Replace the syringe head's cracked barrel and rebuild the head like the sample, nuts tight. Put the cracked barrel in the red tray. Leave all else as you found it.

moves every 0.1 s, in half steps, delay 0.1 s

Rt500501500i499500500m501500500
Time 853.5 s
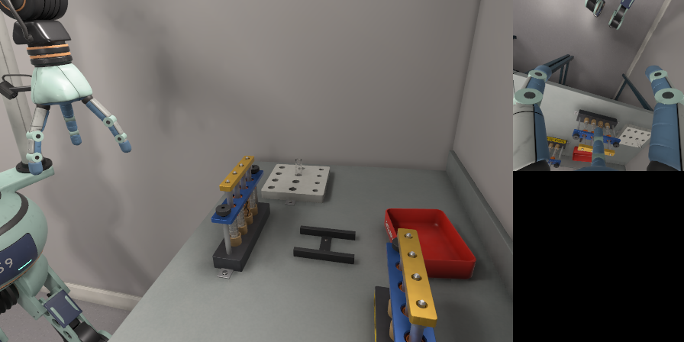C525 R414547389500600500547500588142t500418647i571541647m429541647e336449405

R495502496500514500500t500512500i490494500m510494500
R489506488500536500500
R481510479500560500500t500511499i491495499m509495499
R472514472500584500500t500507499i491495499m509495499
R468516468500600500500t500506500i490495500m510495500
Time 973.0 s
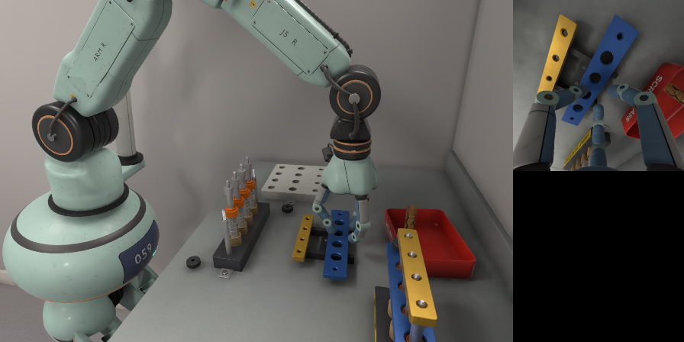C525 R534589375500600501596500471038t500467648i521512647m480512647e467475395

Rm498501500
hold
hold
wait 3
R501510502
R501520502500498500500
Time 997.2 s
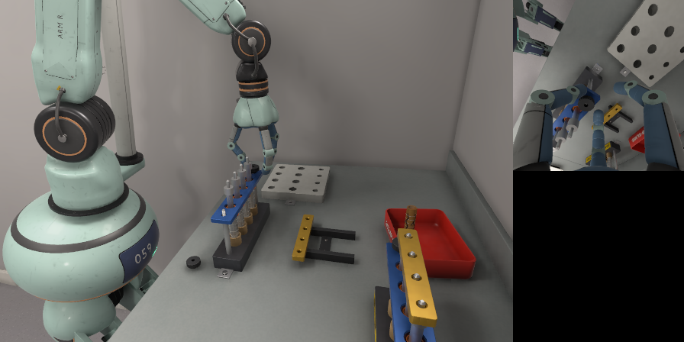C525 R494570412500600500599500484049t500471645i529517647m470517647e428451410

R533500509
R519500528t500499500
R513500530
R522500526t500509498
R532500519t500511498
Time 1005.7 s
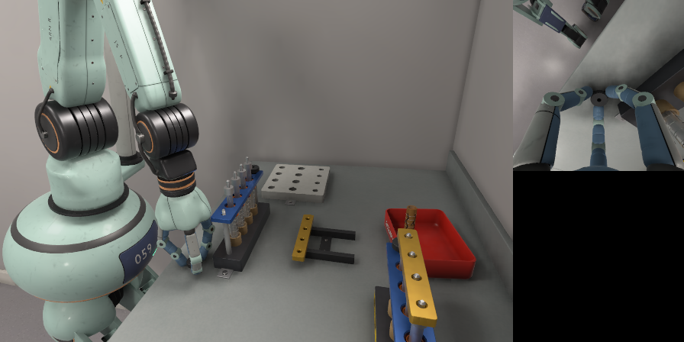C525 R461598371500600500599500487024t500482647i518510647m482511647e436456395

Rt500507497i492495496m508495496
R500500500t500512493i485491491m515491491
R500492500t500516491i480488488m520488488
R500482500t500515492i481489489
R502460499m519489489
R502436499
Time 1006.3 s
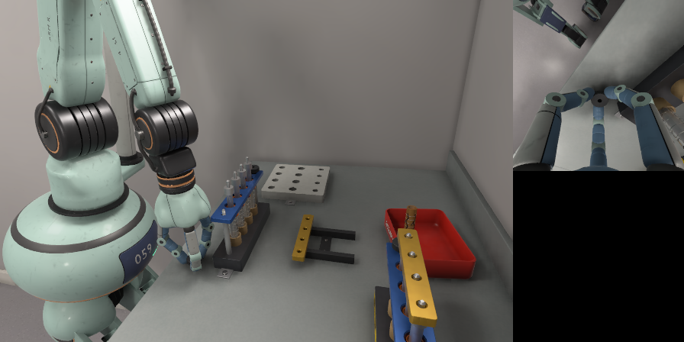C525 R462596371500600500599500487020t500485646i516509646m483510646e434455396

R506410499500502500500
R512394497500508500500
R527390494500514500500
R541394490501520502500
R552426491501528502500
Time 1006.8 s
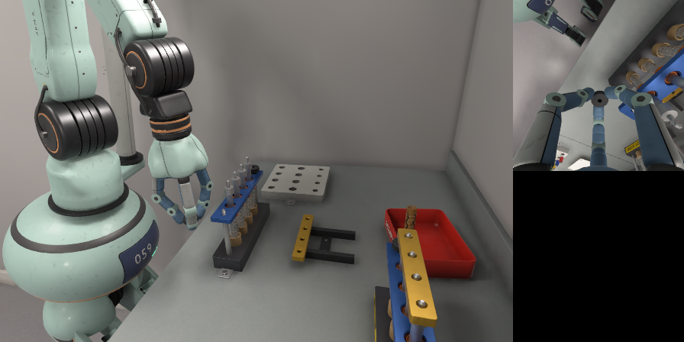C525 R465571370501600500598499481020t500485646i516509646m483510646e416449410

R561460490501532502500
R555498498500526500500
R541520506500518500500
R520518507500510500500
hold
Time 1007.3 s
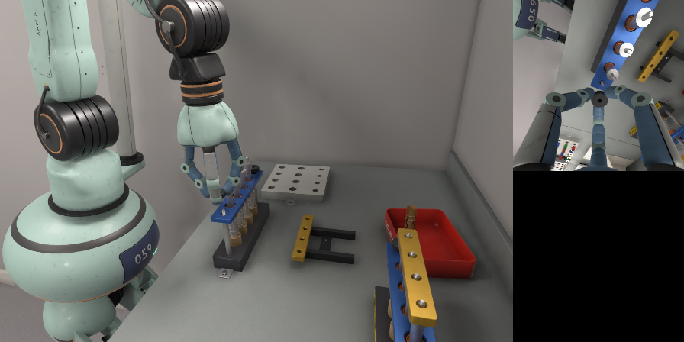C525 R478563369500600500591500459020t500485646i516509646m483510646e419450408

R500500500
hold
R500502500502500499500
R499510505503500498500
R498516508504500500500
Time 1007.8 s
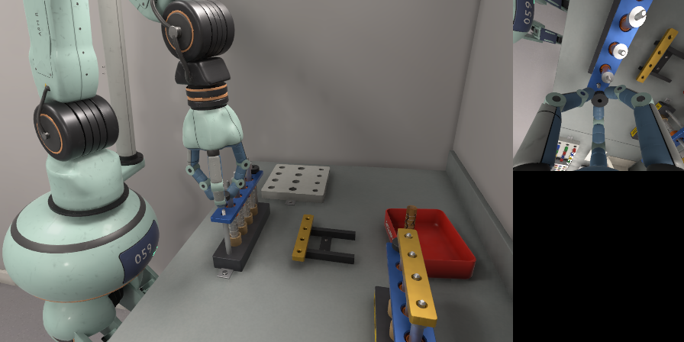C525 R479564369500600500591500458020t500485646i516509646m483510646e420450407

R497518506504500500500
R499516503
R500512500t500513493i480490488m520490489
R500510500
R500508500
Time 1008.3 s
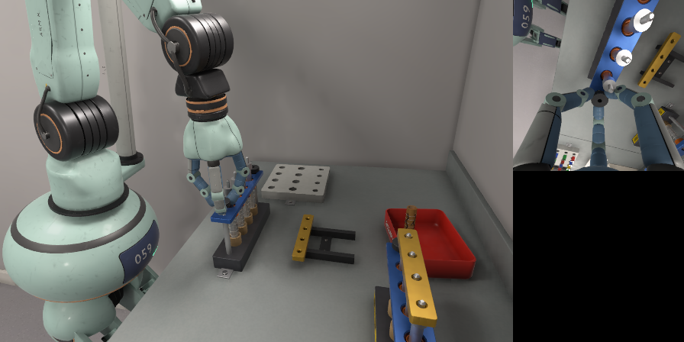C525 R478568371500600503591501458020t500485646i516510646m483510646e422450406

R500506500
R500508500
R500508500500504500500
R500506500500522500500
R501502502500542500500
